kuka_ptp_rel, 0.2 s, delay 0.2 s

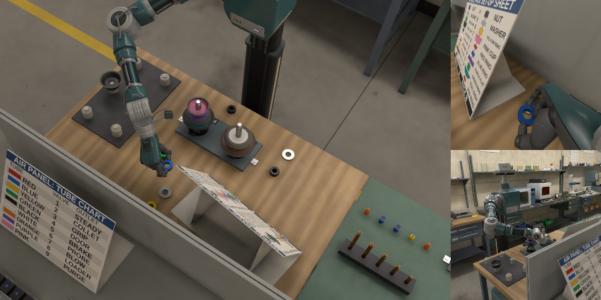R joints 65 34 -86 83 81 -33 28, 594 27 926, -20 43 -88, 90 43 1, 22, tips 16 21 107, 17 71 108, 7 44 64, -9 41 58, -21 40 52. Torso joints 787. Base. Camera 1266 632 2506, -45 -26 -85, -55 83 4

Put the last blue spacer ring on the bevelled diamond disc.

PTP_REL {A1 2.15, A2 0.15, A3 -0.98, A4 6.46, A5 -0.70, A6 -2.01, A7 1.84}
GRIP(6.9)
SET_ring({ring_x 0.2, ring_y 1.0, ring_z -0.2})
